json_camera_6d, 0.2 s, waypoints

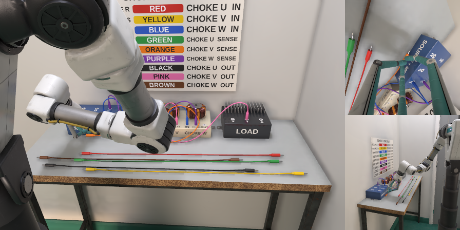R -348 71 1053, 7 51 86, 6 -86 51, 10, tips 0 8 193, 12 7 199, -11 6 200. Base. Camera 616, -3 -87 -50
{"arm": {"position": [-0.348, 0.071, 1.053], "rotation": [-0.996, -0.014, 0.085, 0.056, -0.860, 0.507], "gripper": 0.010, "thumb": [0.000, 0.008, 0.193], "index": [0.012, 0.007, 0.199], "middle": [-0.011, 0.006, 0.200]}, "base": [0.000, 0.000, 0.000]}

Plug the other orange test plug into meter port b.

{"arm": {"position": [-0.343, 0.062, 1.035], "rotation": [-0.996, -0.011, 0.087, 0.061, -0.796, 0.602], "gripper": 0.010, "thumb": [0.000, 0.008, 0.193], "index": [0.011, 0.006, 0.199], "middle": [-0.012, 0.007, 0.199]}, "base": [0.000, 0.000, 0.000]}
